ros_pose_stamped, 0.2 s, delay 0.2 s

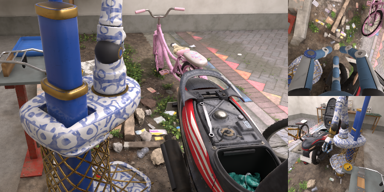R 398 274 152, 41 28 -87, 67 -74 7, 24, tips 0 -20 147, 17 10 147, -17 10 147. Base. Camera -696 -799 705, 68 55 -49, 64 -77 3
pose: {position: {x: 0.3980, y: 0.2741, z: 0.1515}, orientation: {x: -0.898, y: -0.358, z: -0.249, w: 0.059}}
gripper: {position: 0.0240}
thumb: {thumb_x: 0.0000, thumb_y: -0.0204, thumb_z: 0.1471}
index: {index_x: 0.0172, index_y: 0.0099, index_z: 0.1466}
middle: {middle_x: -0.0171, middle_y: 0.0100, middle_z: 0.1465}
base: {forward: 0.0000, left: 0.0000, turn_left: 0.000}

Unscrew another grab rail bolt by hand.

pose: {position: {x: 0.4563, y: 0.1784, z: 0.1540}, orientation: {x: -0.956, y: -0.139, z: -0.250, w: 0.057}}
gripper: {position: 0.0238}
index: {index_x: 0.0173, index_y: 0.0099, index_z: 0.1466}
middle: {middle_x: -0.0168, middle_y: 0.0096, middle_z: 0.1465}
